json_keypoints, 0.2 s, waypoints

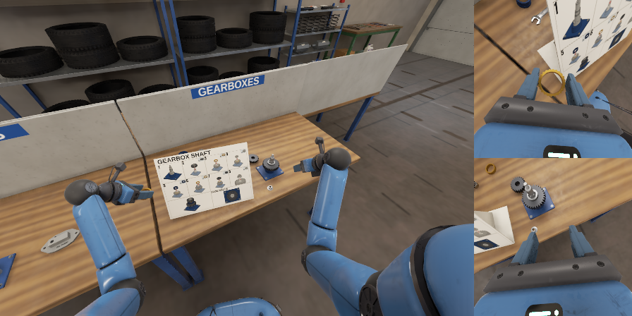R 570 -386 219, 57 2 -82, 2 -100 0, 62. L 570 296 196, 49 -39 -78, -63 -78 0, 53. Base. Camera 108 -13 799, 70 -11 -71, -16 -99 0
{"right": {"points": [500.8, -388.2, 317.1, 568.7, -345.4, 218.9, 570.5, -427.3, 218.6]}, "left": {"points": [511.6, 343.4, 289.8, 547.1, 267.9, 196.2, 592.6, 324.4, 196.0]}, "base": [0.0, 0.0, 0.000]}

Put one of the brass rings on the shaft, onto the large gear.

{"right": {"points": [502.4, -388.1, 316.3, 570.2, -345.2, 218.0, 571.9, -427.2, 217.7]}, "left": {"points": [513.2, 343.5, 289.0, 551.6, 271.8, 195.4, 591.0, 320.7, 195.1]}, "base": [20.0, -62.6, 0.097]}
